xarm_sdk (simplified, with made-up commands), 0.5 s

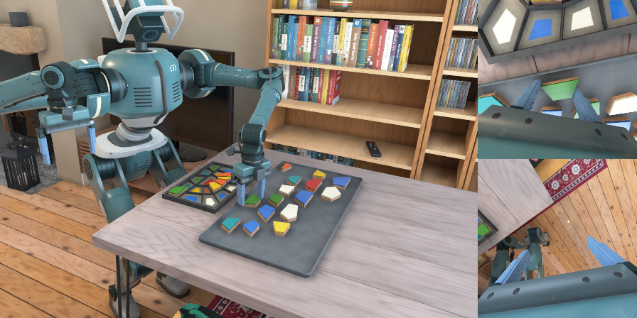R 260 -362 207, 0 0 -100, 0 -100 0, 110. L 509 74 27, 0 0 -100, 9 100 0, 64. Base. Camera 1280 -700 621, -67 63 -39, 67 74 2
right.set_servo_cartesian([259.8, -361.6, 207.5, -180.0, 0.0, 0.0])
right.set_gripper_position(850)
left.set_servo_cartesian([508.5, 73.7, 26.5, 179.8, 0.2, 174.9])
left.set_gripper_position(497)
base.move(0.0, 0.0, 0.0)

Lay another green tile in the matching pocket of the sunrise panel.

right.set_servo_cartesian([259.9, -361.8, 207.5, -180.0, 0.0, 0.0])
left.set_servo_cartesian([508.2, 73.3, 39.5, 179.8, 0.1, 174.9])
left.set_gripper_position(400)
base.move(-0.2, 0.2, 0.0)
